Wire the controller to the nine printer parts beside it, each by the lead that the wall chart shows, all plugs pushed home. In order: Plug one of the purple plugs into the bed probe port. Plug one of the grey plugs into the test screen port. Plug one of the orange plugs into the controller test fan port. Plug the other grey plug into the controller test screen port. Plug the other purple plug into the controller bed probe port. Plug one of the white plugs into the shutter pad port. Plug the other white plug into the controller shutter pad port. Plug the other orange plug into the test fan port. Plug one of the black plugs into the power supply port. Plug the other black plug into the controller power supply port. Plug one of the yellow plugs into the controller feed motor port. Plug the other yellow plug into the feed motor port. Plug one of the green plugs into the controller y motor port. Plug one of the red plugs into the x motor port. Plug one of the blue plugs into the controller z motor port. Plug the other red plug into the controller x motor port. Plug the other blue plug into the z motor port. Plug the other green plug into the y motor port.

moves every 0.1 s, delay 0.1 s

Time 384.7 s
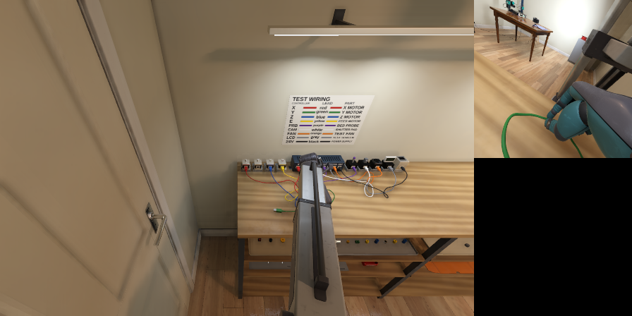C539 R602697400527596503510500400000t514539622i518551620m507532570r492528564l483531556e575645402

R515516497499503503500
R512512498500502502500
R510510498500502502500
R509510499500502502500
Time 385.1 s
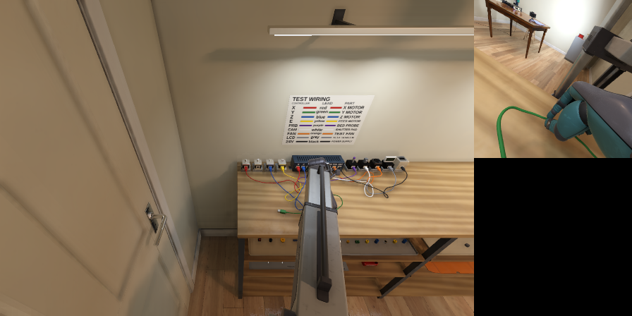C539 R607702398524597501506500400000t514539622i518551620m507532570r492528564l483531556e581649402

R509510499
R509509499500501501500
R507508499500501501500
R504505500500501501500
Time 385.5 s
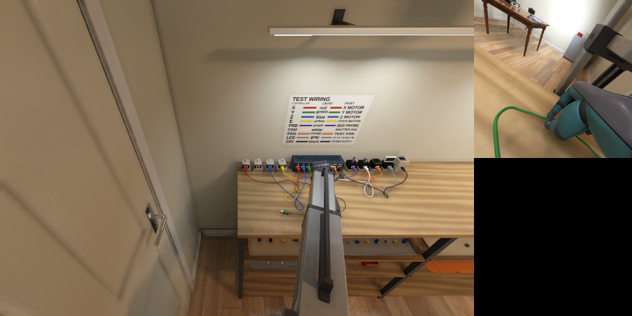C539 R611707398521598501504500400000t514539622i518551620m507532570r492528564l483531556e586652402

R502502500
hold
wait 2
R500501501t506532482i506472484m500500501r499501500l500500502
R500503501t503515492i502489495m500501507r499501505l500500506
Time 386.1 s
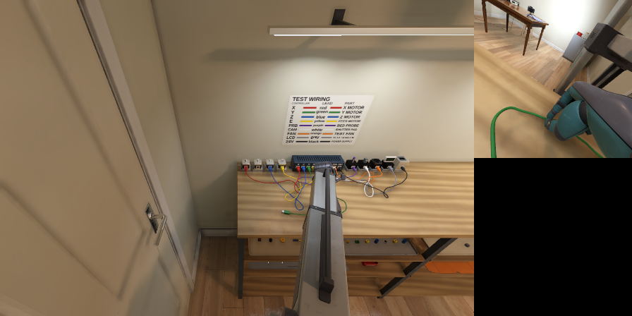C539 R611708397521598501503500400000t514539622i518551620m507532570r492528564l483531556e588654402

Rt501494499i498511503m500503513r499503508l500501511
R499502500t501486500i498519503m500504511r499502510l500500508
R499500500t501486500i497522504m499503509
R499497501t500490500i499513501m499502506r500501505l500501502
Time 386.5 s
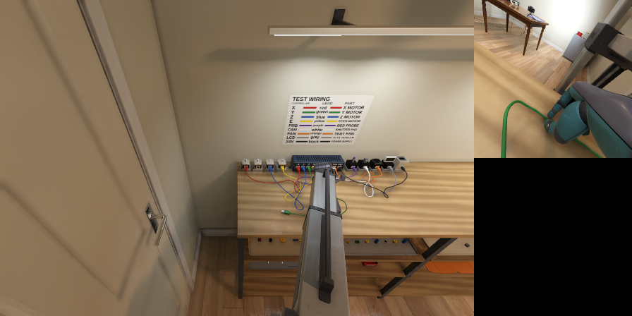C539 R611709397521598501503500400000t515534621i516559622m507535581r491531573l482531565e588655402

R500494501t500495500i500503500l500501502
R500491501t500499500i500499500l500501505
R500482501t500501500l500501504
R499474501500499500500
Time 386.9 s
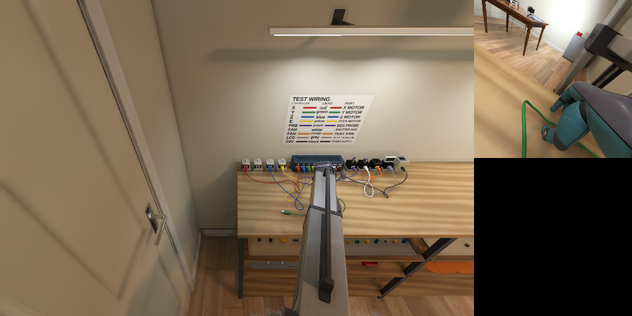C539 R611705397521598500503500400015t515524622i515571623m506537587r491532578l482532569e588650402

R499474501500495500500
R499479502500490500500t500500501
R499485504500483500500
R499490505500477499500
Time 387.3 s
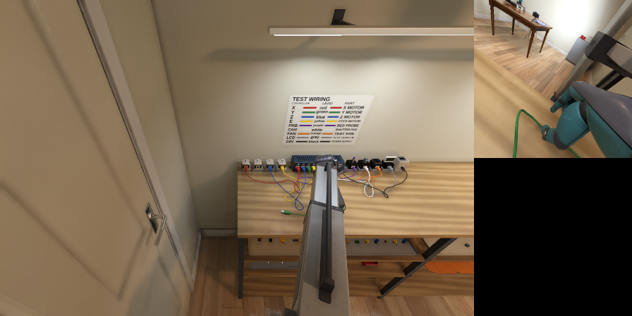C539 R611696398520598502511500401013t515525622i515570623m506537587r491532578l482532570e586643401

R498494506500473499500
R498496506500472500500
R498497505499471500500
R497498506499469500500
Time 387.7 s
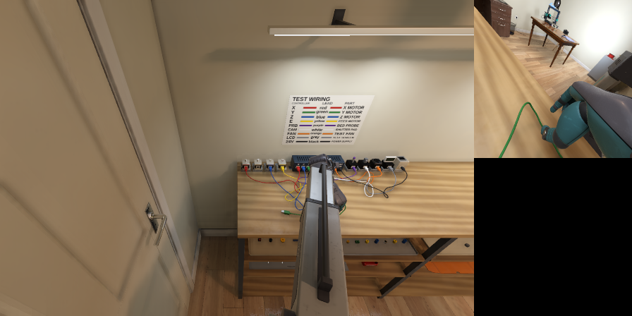C539 R611693400518598509547500412013t515525623i515570623m506537587r491532578l482532570e578641395

R497499506500468501500
R497499505500468501500
R497499505500469500500
R496499505500471500500
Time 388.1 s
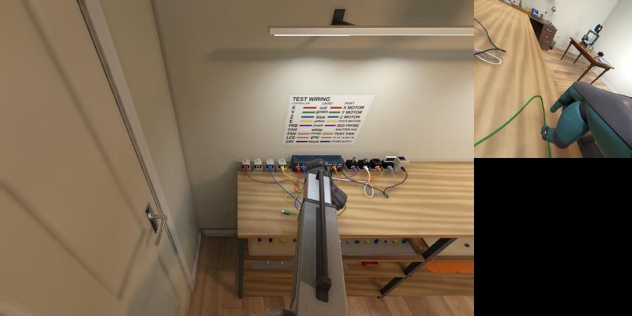C539 R610692403510598515582500443013t515525623i515570623m506537587r491532578l482532570e572640385

R494499503501470500500
R493500502502469499500
R492500502503468499500
R491500502503468500500
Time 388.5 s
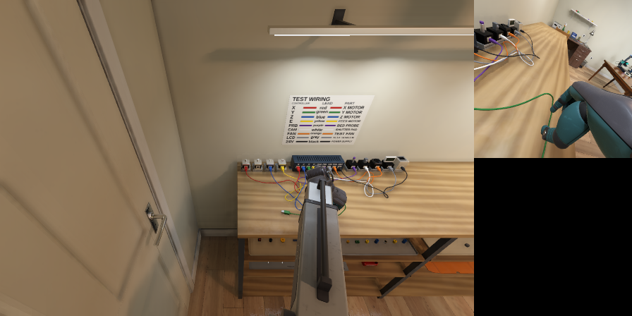C539 R607692404502598519600500490013t515525623i515570623m506537587r491532578l482532570e570639369

R491500502503470501500
R492501502503471501500
R490501502504470502500
R487501501505469503500
